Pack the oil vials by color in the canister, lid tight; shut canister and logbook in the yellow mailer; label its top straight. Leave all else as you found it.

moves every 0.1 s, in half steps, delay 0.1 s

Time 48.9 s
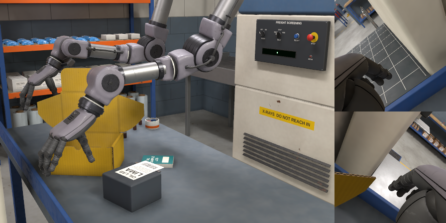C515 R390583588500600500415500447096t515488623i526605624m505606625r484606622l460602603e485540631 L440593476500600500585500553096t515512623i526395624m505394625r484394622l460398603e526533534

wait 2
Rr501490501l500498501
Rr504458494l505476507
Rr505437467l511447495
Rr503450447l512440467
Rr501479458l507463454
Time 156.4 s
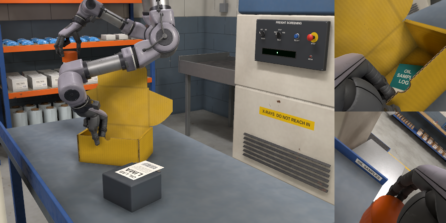C515 R391550694500600500418500443059t514510624i524583626m505585625r488543555l472540551e484530714 L444607557500600499459499409000t515461624i521447626m505449624r488457555l472460551e498527563

hold
L499498498t500500499i500499500m500499500
Lt500501500i500499500m500499500
L500496500t500505500i501494500m500495500r500500501
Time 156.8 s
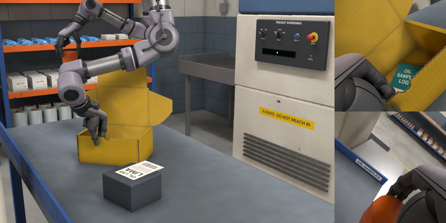C515 R391550694500600500418500443059t515510624i524583626m505585625r488543555l472540551e484530714 L444607557500600499459499409002t516463624i521445626m505447625r488457555l472460551e498526563

R502502503500496500500 L500494500t500508500i501490499m500490500r500502505l500501504
R517516522500474500500 L502488499t500511500i501489499m500488500r500503506
R533530548500450500500 L500480500t500509500i501491499m500489500r500502507l500501505
R547538565500434500500 L500478504t500505501m500494501r500501505l500501504
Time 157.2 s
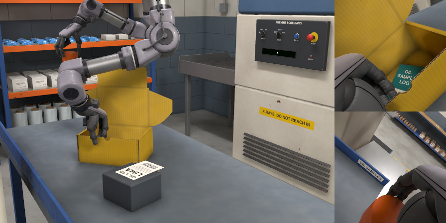C515 R392552696500600500422500437059t515510624i524583626m505585625r488543555l472540551e485528722 L444605556500600499459499409018t515470624i522436625m505438625r488459560l473461554e499526562

R550542567500426500500 L499478503t500501500i500498500r500500504l500501504
R553548571499422498500t503539491i499481498 L499476498
R558552579499416498500 L499474498
R557550582499414498500 L500474500
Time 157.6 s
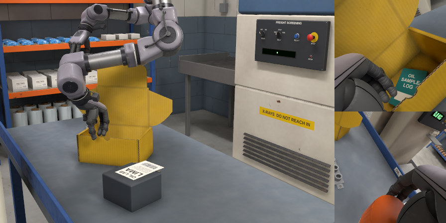C515 R403561710500600501465501406059t515510624i524583626m505585625r488543555l472540551e483505764 L444600557500600499459499409028t515475624i522431625m505432626r489460565l473462559e502525560

R558552584499410498500 L502470499
R559552581499410498500 L499468498
R559552581500410500500 L499466498
R554546573500420500500 L500464500
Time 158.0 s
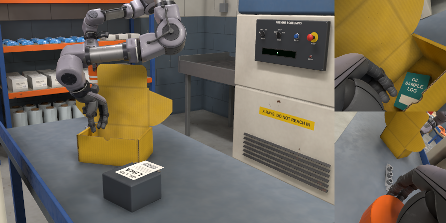C515 R415572727500600501529501404059t515510624i524583626m505585625r488543555l472540551e477496772 L444594557500600499459499409028t515475624i522432625m505432626r489460566l473462559e504523557

R542534554501440497500 L500464500
R526522533501462497500 L500472500
R511510514502482499500
L500498500502500499500
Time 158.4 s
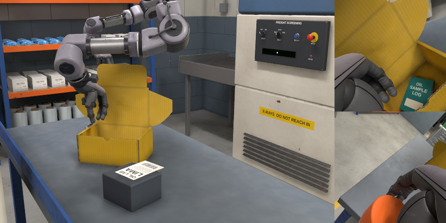C515 R424580739500600500568500427059t515510624i524583626m505585625r488543555l472540551e478502767 L444586557500600499459499409028t515475624i522432625m505432626r489460566l473462559e506520552

hold
Rt502539490i499481497
hold
hold
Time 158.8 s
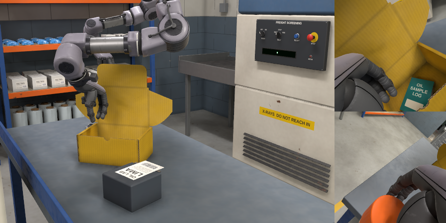C515 R424580740500600501570500428059t514510624i524583626m505585625r488543555l472540551e478503766 L444586557500600500459500409028t515475624i522432625m505432626r489460566l473462559e506520552

hold
B500500501
B500501504
B500502510
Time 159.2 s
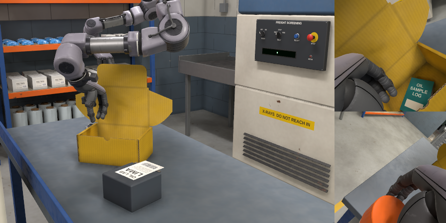C515 R424580740500600501570500428059t513510624i524583625m505585625r488543555l472540551e478503766 L444586557500600500459500409028t515475624i522432625m505432626r489460566l473462559e506520552

B501504517
Rt505539491i499482498 B502505523
B502506529
B502507535
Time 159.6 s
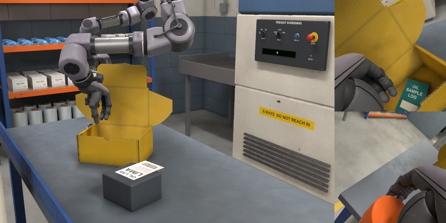C515 R420580735500600501573500432059t513510624i524583625m505585625r488543555l472540551e472503764 L448586553500600500463500407028t515475624i522432625m505432626r489460566l473462559e511520551

B502508542
R500498500 B503509548
L500500500 B503510553
B504511557
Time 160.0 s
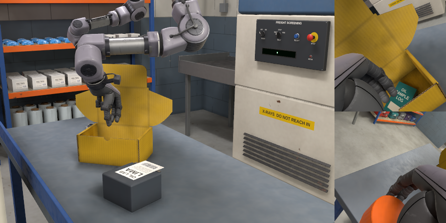C515 R410580723500600501581500441059t513510624i524583626m505585625r488543555l472540551e458503758 L459586546500600500475500403028t515475624i522432625m505432626r489460566l473462559e522520551

B504512561
B504513567
B504514570
B504515573
